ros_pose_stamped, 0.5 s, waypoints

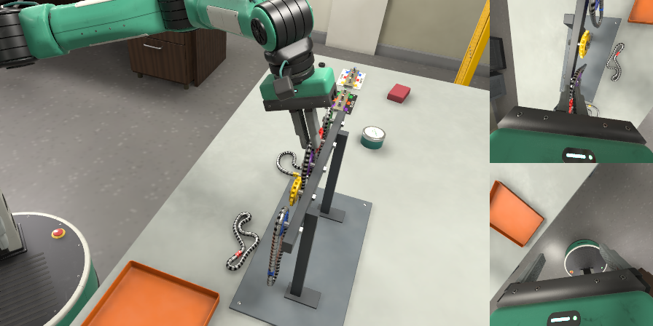R 625 84 224, 0 0 -100, 0 -100 0, 110. L 682 632 265, 27 21 -94, -74 -57 -34, 8. Camera 1124 217 704, -65 42 -64, 51 86 5
right_pose: {position: {x: 0.6251, y: 0.0840, z: 0.2235}, orientation: {x: 1.000, y: 0.000, z: -0.001, w: 0.001}}
right_gripper: {position: 0.1100}
left_pose: {position: {x: 0.6817, y: 0.6323, z: 0.2650}, orientation: {x: -0.883, y: 0.435, z: -0.076, w: 0.158}}
left_gripper: {position: 0.0080}

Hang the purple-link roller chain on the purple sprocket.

right_pose: {position: {x: 0.6254, y: 0.0836, z: 0.2233}, orientation: {x: 1.000, y: 0.000, z: -0.001, w: 0.000}}
left_pose: {position: {x: 0.6884, y: 0.6241, z: 0.2572}, orientation: {x: -0.883, y: 0.436, z: -0.076, w: 0.158}}
left_gripper: {position: 0.0000}
